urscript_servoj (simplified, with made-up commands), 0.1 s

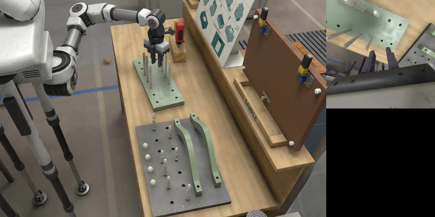R joints -76 104 77 111 72 97 104, 658 139 216, 0 0 -100, 63 -78 0, 29. Torso joints 631. Camera 448 -966 1079, 15 68 -72, 98 -21 0
servoj([-1.3336, 1.8177, 1.3424, 1.9430, 1.2616, 1.6874, 1.8100])
rq_move(189)
set_torso([0.631])

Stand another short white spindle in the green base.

servoj([-1.2751, 1.8262, 1.3407, 2.0475, 1.2377, 1.6495, 1.6511])
